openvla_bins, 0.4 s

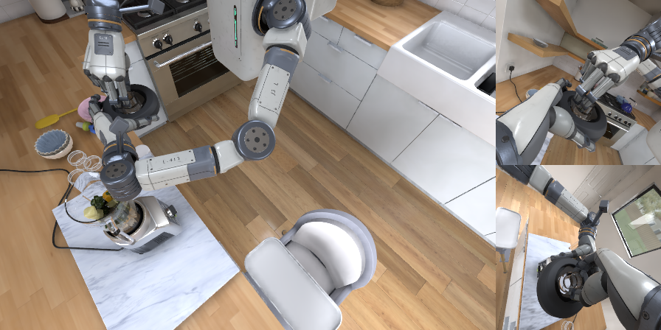R -287 -161 582, -15 54 83, 10 84 -53, 29, tips 14 23 124, 22 68 126, 6 67 125, -10 43 55, -22 42 51. L -280 -134 602, 24 -59 77, 93 37 -1, 96, tips 15 9 123, 21 -130 107, 2 -120 117, -17 -113 115, -31 -125 83. Camera 1825, 1 -51 -86

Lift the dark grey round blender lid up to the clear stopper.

128 130 131 128 128 128 37 128 128 128 128 128 128 128 128 128 128 128 128 128 128 128 128 128 128 128 128 128 255 128 128 128 128 128 128 128 128 128 128 128 128 128 128 128
